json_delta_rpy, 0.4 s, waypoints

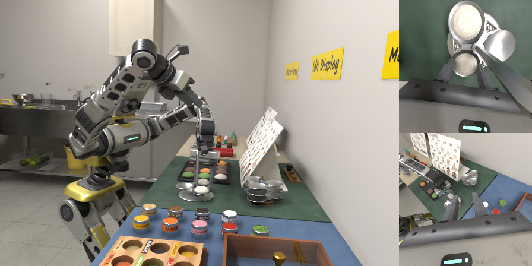R 545 -267 374, 30 76 -58, 93 -37 0, 32. L 470 -9 49, 1 -9 -100, -99 -15 0, 51. Base. Camera 947 -1058 441, -43 89 -17, 90 44 4

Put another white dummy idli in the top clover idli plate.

{"right": {"position": {"x": 0.0, "y": -0.1, "z": 0.0}}, "left": {"position": {"x": 0.1, "y": 0.4, "z": -0.2}, "rotation": {"roll": 0.0, "pitch": 0.0, "yaw": -0.1}, "grip": 0.60}}
